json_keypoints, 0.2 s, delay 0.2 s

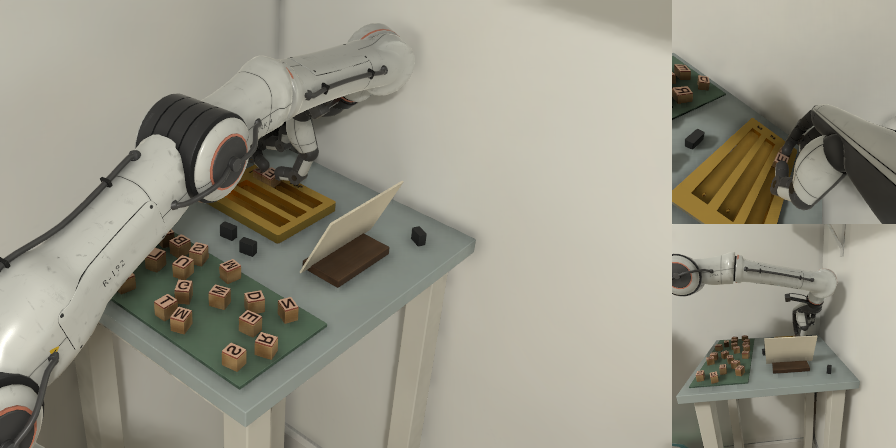R 780 132 29, -6 12 -99, 9 99 11, 5, tips 25 47 154, 26 83 157, 9 64 89, -15 61 80, -31 59 72. Camera -270 -539 769, 74 38 -55, 49 -87 6
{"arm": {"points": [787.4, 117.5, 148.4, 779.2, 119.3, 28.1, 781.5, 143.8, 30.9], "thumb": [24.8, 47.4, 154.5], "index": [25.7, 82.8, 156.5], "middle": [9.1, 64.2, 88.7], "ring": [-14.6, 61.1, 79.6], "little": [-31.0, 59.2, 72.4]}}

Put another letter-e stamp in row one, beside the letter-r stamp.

{"arm": {"points": [786.0, 120.7, 148.1, 780.9, 123.7, 27.9, 782.7, 143.6, 30.0], "thumb": [25.2, 51.9, 152.7], "index": [26.1, 78.9, 154.6], "middle": [9.1, 64.2, 88.6], "ring": [-14.6, 61.0, 79.5], "little": [-30.3, 59.1, 72.4]}}
